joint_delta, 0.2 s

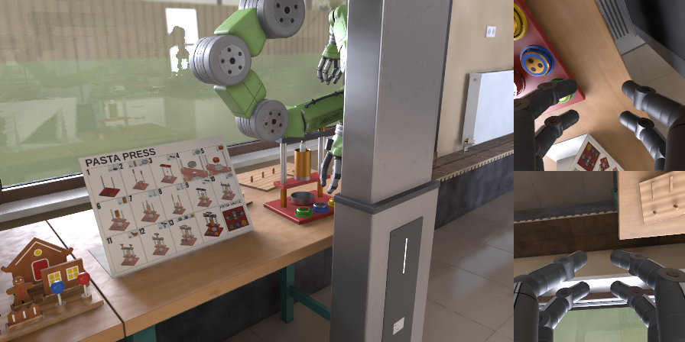R joints 38 23 68 36 123 153 -3, 535 -513 384, 24 -3 -97, 9 100 0, 22, tips 18 -19 146, 18 19 147, -18 19 147, -18 -19 147. L joints -94 -54 80 74 52 -144 120, 86 -36 129, 10 18 -98, -86 50 0, 44, tips 18 30 147, 18 -30 147, -18 -30 146, -18 31 146. Torso joints 824. Base. Camera -649 826 509, 75 -60 -28, -63 -78 -2

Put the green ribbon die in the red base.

done
